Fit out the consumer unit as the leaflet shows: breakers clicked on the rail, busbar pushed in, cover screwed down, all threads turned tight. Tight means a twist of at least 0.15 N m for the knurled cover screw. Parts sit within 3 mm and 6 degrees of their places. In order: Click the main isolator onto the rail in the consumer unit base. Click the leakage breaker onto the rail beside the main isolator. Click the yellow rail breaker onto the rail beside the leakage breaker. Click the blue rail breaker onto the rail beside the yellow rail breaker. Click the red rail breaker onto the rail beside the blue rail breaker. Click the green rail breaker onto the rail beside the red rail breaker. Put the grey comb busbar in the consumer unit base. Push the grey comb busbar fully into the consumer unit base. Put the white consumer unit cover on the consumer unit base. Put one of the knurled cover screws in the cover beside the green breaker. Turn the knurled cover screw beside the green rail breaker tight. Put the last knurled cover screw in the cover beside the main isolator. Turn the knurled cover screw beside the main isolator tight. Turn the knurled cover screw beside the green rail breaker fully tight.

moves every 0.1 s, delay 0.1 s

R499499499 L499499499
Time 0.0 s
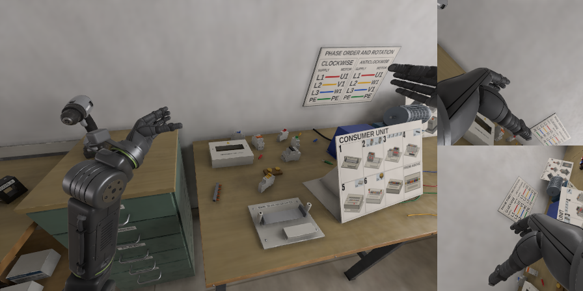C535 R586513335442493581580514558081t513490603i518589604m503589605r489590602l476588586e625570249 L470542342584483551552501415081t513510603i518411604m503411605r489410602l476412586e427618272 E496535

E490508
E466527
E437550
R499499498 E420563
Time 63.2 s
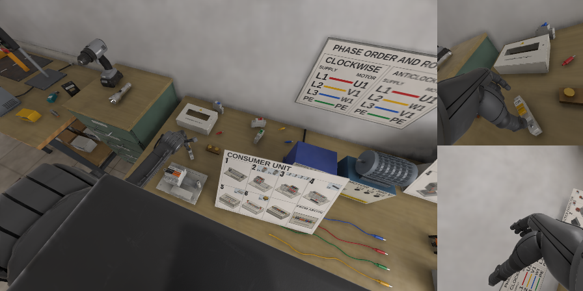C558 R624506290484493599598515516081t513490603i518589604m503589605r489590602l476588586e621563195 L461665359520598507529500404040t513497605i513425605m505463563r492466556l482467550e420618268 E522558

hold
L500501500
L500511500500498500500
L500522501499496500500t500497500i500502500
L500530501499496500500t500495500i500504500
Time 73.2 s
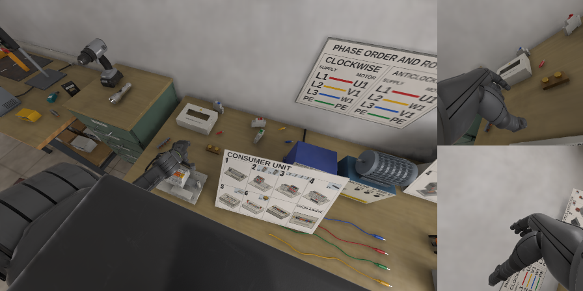C558 R624505290485493599598515516081t513490603i518589604m503589605r489590602l476588586e621562195 L466657344509597524496525403040t512496604i512424605m505464562r491466555l482467550e412614253 E522558

L512489537504484495500
L508493524
L503496512501494498500
hold
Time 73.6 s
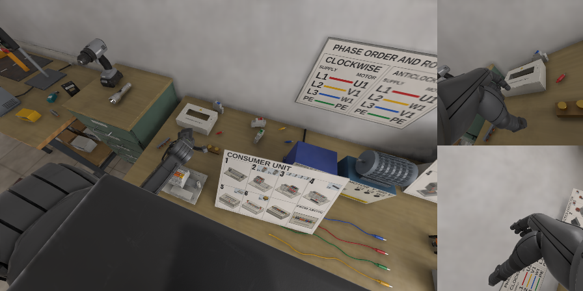C558 R624506290485493599598515516081t513490603i518589604m503589605r489590602l476588586e620562195 L470653357508595531516529406040t512496604i512424605m505464562r491466555l482467550e426621260 E522558

hold
hold
hold
B501500500
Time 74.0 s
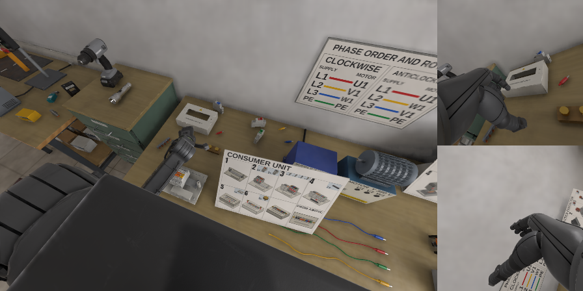C558 R624505290484493599598515516081t513490603i518589604m503589605r489590602l476588586e621562195 L471652359508595531518529406040t512496604i512424605m505464562r491466555l482467550e428622260 E522558

B507500500
B518500500
B531500500
B542500501
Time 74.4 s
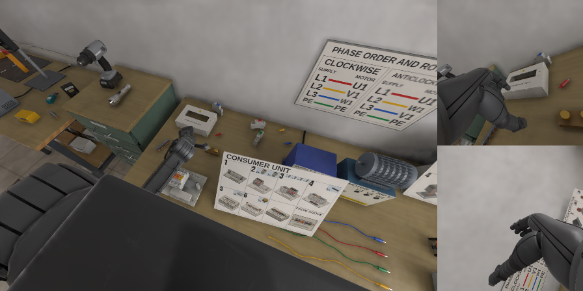C557 R624505290484492598598514517081t513490603i518589604m503589605r489590602l476588586e621562196 L471652360508594532519530406040t512496604i512424605m505464562r491466555l482467550e428622261 E522558

L502503506 B550501501
B553501501
B552500500
L498499498 B548500500
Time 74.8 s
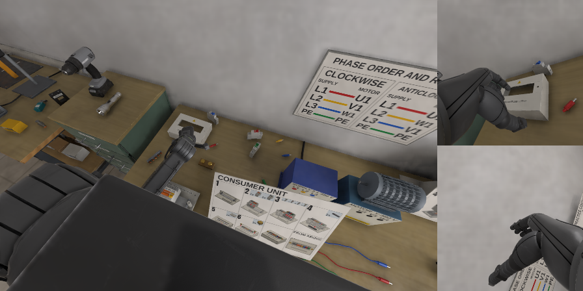C558 R624506290484493599598515516081t513490603i518589604m503589605r489590602l476588586e619562191 L471653358508595531518529406040t512496604i512424605m505464562r491466555l482467550e427622257 E522558

B541500500
B530500501
B517500501
hold
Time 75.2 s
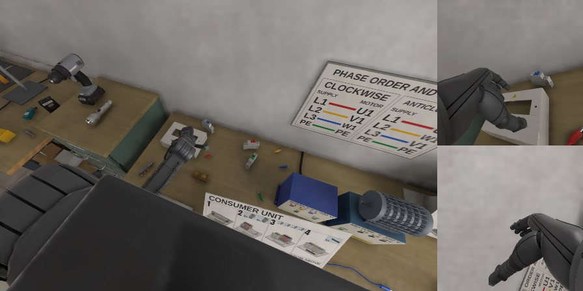C558 R624506289484493599598515516081t513490603i518589604m503589605r489590602l476588586e619563192 L470653357508595531518529406040t512496604i512424605m505464562r491466555l482467550e427622258 E522558

hold
hold
hold
hold
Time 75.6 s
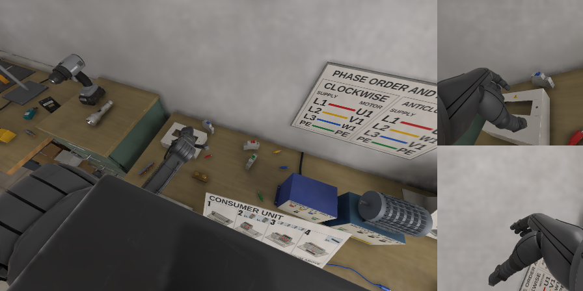C558 R624505289484492598598514516081t513490603i518589604m503589605r489590602l476588586e621563196 L471652359508595531518530406040t512496604i512424605m505464562r491466555l482467550e428622261 E522558

hold
hold
hold
hold
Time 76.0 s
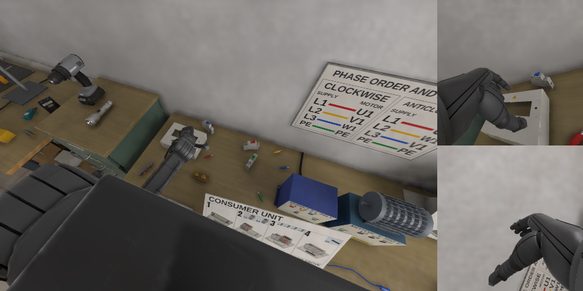C558 R624506289484493599598515516081t513490603i518589604m503589605r489590602l476588586e620562195 L471652358508595531518529406040t512496604i512424605m505464562r491466555l482467550e428622260 E522558

hold
hold
hold
R498501499 L499502500
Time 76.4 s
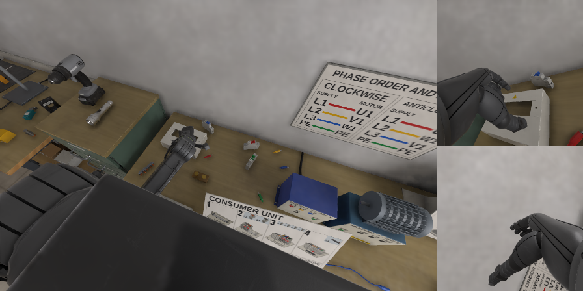C558 R624506290484493599598515516081t513490603i518589604m503589605r489590602l476588586e621562195 L471652359508595531518529406040t512496604i512424605m505464562r491466555l482467550e428622261 E522558

R498507498e500508500 L499507499e500508500
R498514498e500516500 L499515499e500516500
R498520499e500521500 L499521499e500522500
R499519500e500519500 L499520500e500521500
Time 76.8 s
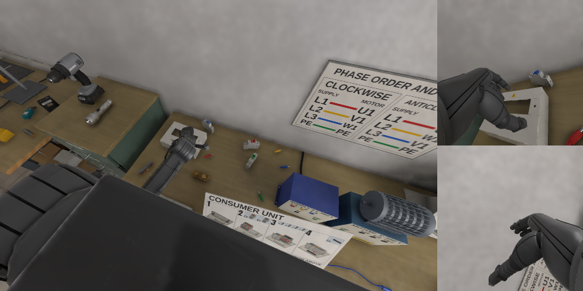C558 R624506289484493599598515516081t513490603i518589604m503589605r489590602l476588586e620562195 L471653359508595531518529406040t512496604i512424605m505464562r491466555l482467550e428621261 E522558

Le500514500
R498506499
hold
hold
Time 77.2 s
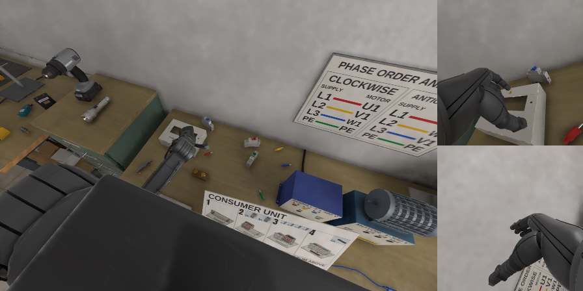C558 R624505290484493599598515516081t513490603i518589604m503589605r489590602l476588586e620562195 L471652359508595531518529406040t512496604i512424605m505464562r491466555l482467550e428622260 E522558

hold
hold
L503500511500496498500
L507500524500490496500
L513500541499484493500e537506538
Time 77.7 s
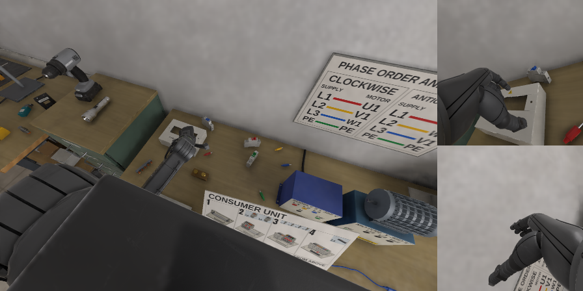C558 R624506290484493599598515516081t513490603i518589604m503589605r489590602l476588586e621563195 L471653359508595531519529406040t512496604i512424605m505464562r491466555l482467550e429622261 E522558

L518501554497479491500e542502555
L521500563494476490500e543493572
L521499569490474490500e549483579
L521498570485474489500e557472583
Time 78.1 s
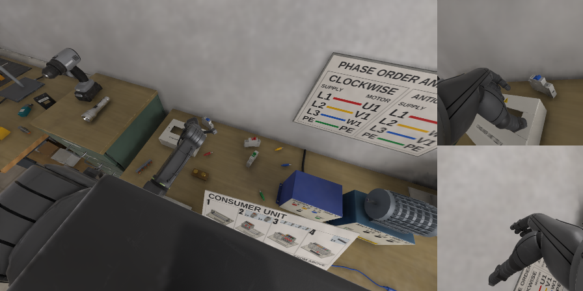C558 R624506290485493599598515516081t513490603i518589604m503589605r489590602l476588586e620562195 L476653374510595530540524411040t512496604i512424605m505464562r491466555l482467550e441623276 E522558

L520499566483475489500e559461581
L517506549485482491500
L512513529490489494500
L505513513
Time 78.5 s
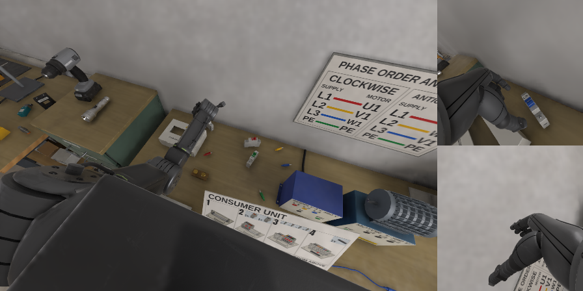C558 R624506289485493599598515516081t513490603i518589604m503589605r489590602l476588586e620562194 L483654395514597518564505423040t512496604i512424605m505464562r491466555l482467550e458613299 E522558

L501508504498497499500
hold
hold
hold
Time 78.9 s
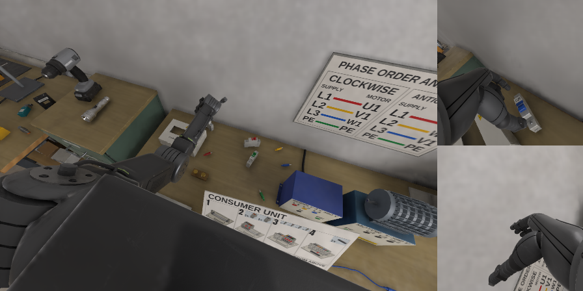C558 R624505289484493599598515516081t513490603i518589604m503589605r489590602l476588586e620563195 L484657398515598514568500426040t512496604i512424605m505464562r491466555l482467550e462609305 E522558

hold
L498511503
L497522506500499500500t500496500i500502500
L497531505t500494500i500504500
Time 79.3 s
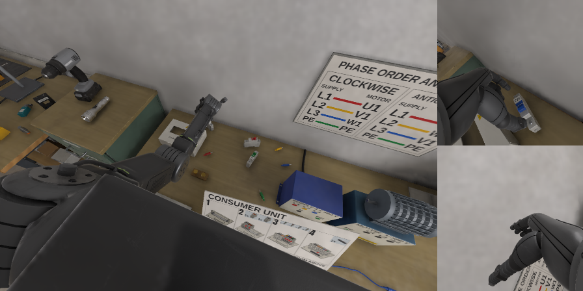C558 R624506289484493599598515516081t513490603i518589604m503589605r489590602l476588586e620563195 L484658398515598514568500426040t512496604i512424605m505464562r491466555l482467550e462609305 E522558

L498531503i500504500
L498523500t500496500i500504500
Lt500496500i500505500
Lt500496500
